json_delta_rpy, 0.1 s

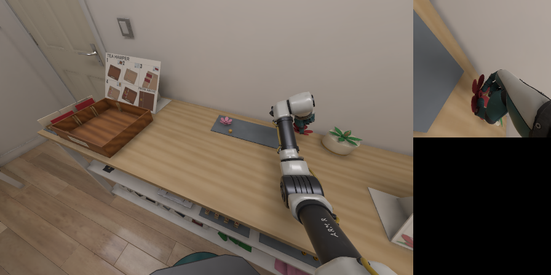R 575 -576 75, -30 -41 -86, 82 -58 -1, 8, tips 17 30 106, 18 62 108, 6 44 67, -10 41 60, -22 41 54. Base. Camera 161 -20 506, 70 -14 -70, -17 -98 3

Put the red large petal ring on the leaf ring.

{"arm": {"position": {"x": -8.0, "y": -21.3, "z": 10.2}, "rotation": {"roll": 0.0, "pitch": 0.1, "yaw": 3.6}, "grip": 0.05, "index": {"index_x": 0.7, "index_y": -0.9, "index_z": -0.8}}}
